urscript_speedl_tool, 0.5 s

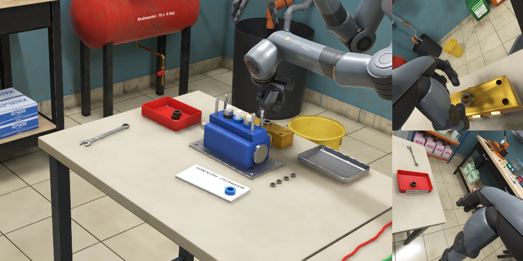R 207 525 1915, 0 100 0, -100 0 3, 96, tips 17 -13 122, 29 106 123, 6 107 125, -18 107 121. L 235 722 1652, -12 99 6, -47 0 -88, 19, tips 17 -22 108, 26 -71 109, 6 -44 75, -13 -40 67. Base. Camera 787, 2 43 90, 100 -5 0

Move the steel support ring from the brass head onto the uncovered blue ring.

speedl(in_tool([0.000, 0.000, 0.000, 0.00, 0.00, 0.00]), a=5) # right
rq_move(0) # right
set_thumb([0.000, 0.000, 0.000]) # right
set_index([0.000, 0.000, 0.000]) # right
set_middle([0.000, 0.000, 0.000]) # right
set_ring([0.000, 0.000, 0.000]) # right
speedl(in_tool([0.001, 0.000, 0.017, 0.00, 0.00, 0.00]), a=5) # left
rq_move(202) # left
set_thumb([0.000, 0.000, 0.000]) # left
set_index([0.000, 0.000, 0.000]) # left
set_middle([0.000, 0.000, 0.000]) # left
set_ring([0.000, 0.000, 0.000]) # left
set_base([0.000, 0.000, 0.000])
